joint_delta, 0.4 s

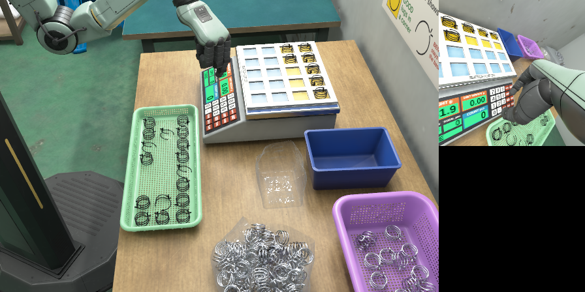R joints 62 16 108 -31 -99 35, 243 -517 168, -9 3 -100, -36 -93 1, 21, tips 19 28 149, 20 84 150, 8 52 89, -13 48 79. Torso joints 654. Base. Camera -580 -956 822, 62 33 -71, 43 -90 -4

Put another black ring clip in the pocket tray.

R534384573497531479501t500500500i500499500m500500500r500500499 B500500500
